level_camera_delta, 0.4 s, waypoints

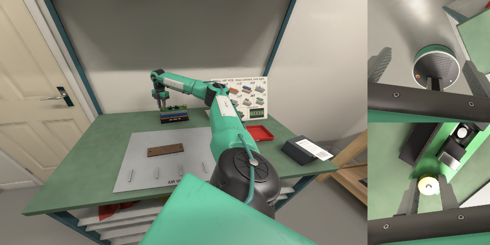R -149 412 746, 0 100 0, 83 0 -56, 29. L -633 184 60, 0 100 0, 53 0 85, 110. Base. Head -58 36. Camera 510, 0 59 81, 100 0 0

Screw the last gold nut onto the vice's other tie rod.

R501501500501604500471 L500500500500500500500 B500500500
